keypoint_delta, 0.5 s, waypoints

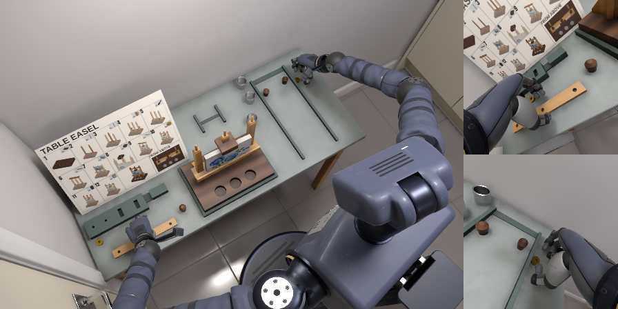R 279 1373 909, -15 98 -8, -50 -1 87, 19, tips 16 23 106, 17 71 107, 6 44 74, -10 40 66, -21 39 59. L -256 1361 290, 0 100 0, 49 0 -87, 40, tips 15 -20 124, 24 -74 125, 6 -74 125, -10 -40 66, -22 -39 59. Base. Camera 1405, 1 92 39, 100 -1 0

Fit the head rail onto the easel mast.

R500501500498500504503500497t500500500i499500500m500500499r500500501l500500500 L500530500500500500500500500t500500500i500499500m500499500r500500500l500500500 B500500500
